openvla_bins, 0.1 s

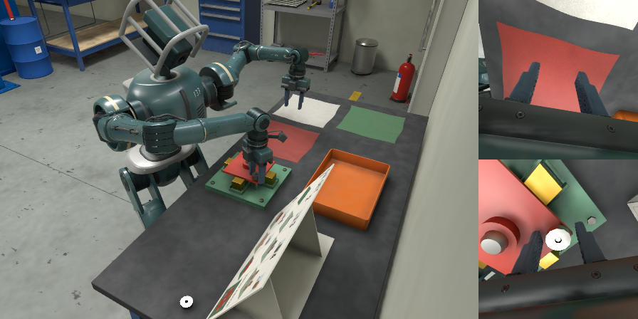R 58 53 1187, 2 82 57, 51 48 -72, 46. L 230 -233 1530, -3 85 53, 87 28 -40, 50. Base. Camera 819, -1 -81 -58

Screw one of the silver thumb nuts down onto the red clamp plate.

128 128 128 128 128 128 100 128 128 128 128 128 128 116 128 128 128
